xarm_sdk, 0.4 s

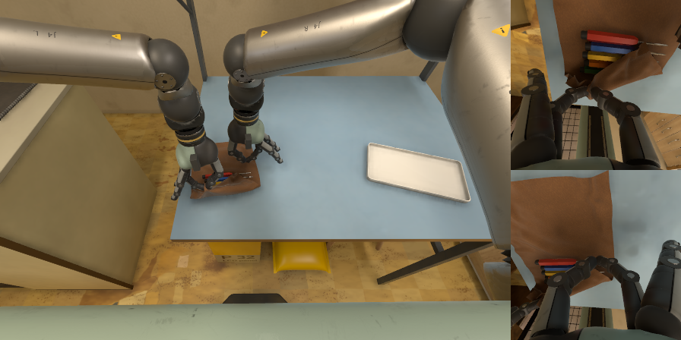R 535 24 49, -4 4 -100, 12 -99 -4, 0, tips 0 -7 145, 23 96 135, 0 7 147, -23 96 134. L 438 118 65, -19 -8 -98, 14 -99 6, 0, tips 0 0 143, 23 -84 143, 0 -16 145, -23 -85 142. Base. Camera 128 0 574, 57 -1 -82, -1 -100 0
right.set_servo_cartesian([534.8, 23.5, 48.7, -177.4, 2.3, 6.9])
right.set_gripper_position(0)
right.move_thumb(0.0, -7.0, 144.7)
right.move_index(23.0, 96.2, 134.8)
right.move_middle(0.0, 6.7, 147.4)
right.move_ring(-23.0, 95.6, 134.5)
left.set_servo_cartesian([437.5, 118.1, 65.2, 176.6, 11.4, 7.2])
left.set_gripper_position(0)
left.move_thumb(0.0, 0.4, 142.7)
left.move_index(23.0, -83.6, 143.3)
left.move_middle(0.0, -16.5, 144.7)
left.move_ring(-23.0, -85.2, 142.4)
base.move(0.0, 0.0, 0.0)

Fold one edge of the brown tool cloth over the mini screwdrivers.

right.set_servo_cartesian([529.5, 22.9, 55.6, -177.5, 2.3, -1.7])
right.set_gripper_position(70)
right.move_thumb(0.0, -19.2, 144.6)
right.move_index(23.0, 101.0, 130.9)
right.move_middle(0.0, 17.2, 146.8)
right.move_ring(-23.0, 99.6, 131.7)
left.set_servo_cartesian([431.1, 119.0, 64.3, 176.5, 11.0, 7.2])
left.move_thumb(0.0, -21.2, 128.1)
left.move_index(23.0, -88.2, 139.2)
left.move_middle(0.0, 18.1, 125.1)
left.move_ring(-23.0, -89.0, 139.4)
base.move(0.0, -0.1, 0.0)
